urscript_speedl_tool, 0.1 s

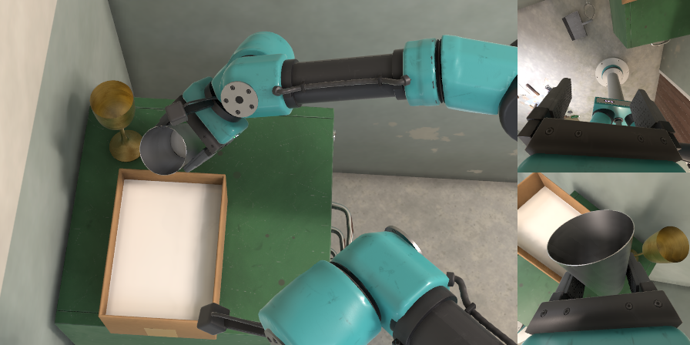R -113 1104 533, -65 70 -29, -63 -28 73, 63. L 54 888 163, 0 100 0, 45 0 89, 94. Camera 1285, 0 92 40, 100 -1 0

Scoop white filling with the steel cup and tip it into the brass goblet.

speedl(in_tool([0.095, -0.040, 0.003, 0.12, -0.84, -0.61]), a=5) # right
rq_move(111) # right
speedl(in_tool([0.000, 0.000, 0.000, 0.00, 0.00, 0.00]), a=5) # left
rq_move(0) # left
